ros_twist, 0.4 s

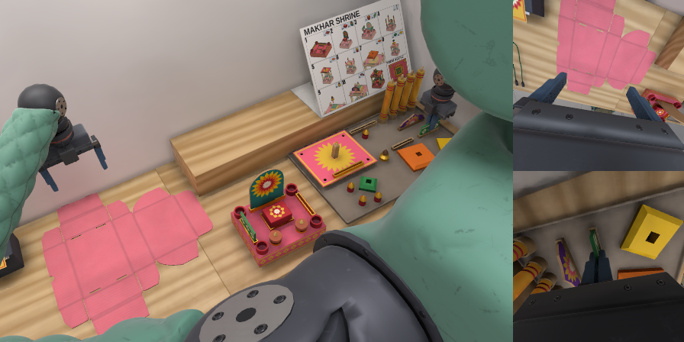R 601 -798 43, 0 0 -100, -100 8 0, 4. L 809 301 318, 0 0 -100, 0 -100 0, 110. Base. Camera 7 294 1043, 57 -35 -74, -56 -83 -4

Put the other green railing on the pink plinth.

right_twist: {linear: {x: 0.001, y: 0.000, z: 0.038}, angular: {x: 0.00, y: 0.00, z: 0.00}}
right_gripper: {position: 0.000}
left_twist: {linear: {x: 0.000, y: 0.000, z: 0.000}, angular: {x: 0.00, y: 0.00, z: 0.00}}
left_gripper: {position: 0.110}
cmd_vel: {linear: {x: 0.000, y: 0.000}, angular: {z: 0.000}}
